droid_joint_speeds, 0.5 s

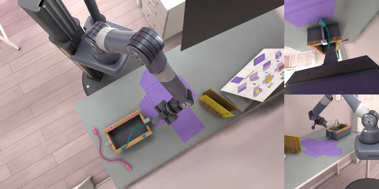R joints 17 51 84 -47 70 130, 437 -272 145, -39 -60 -70, 86 -51 -4, 0. Torso joints 496. Camera 396 -321 1142, -7 16 -99, 94 35 -1

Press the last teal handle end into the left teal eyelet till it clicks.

[0.03, 0.06, -0.08, 0.16, 0.00, -0.11, 0.63, 0.000]
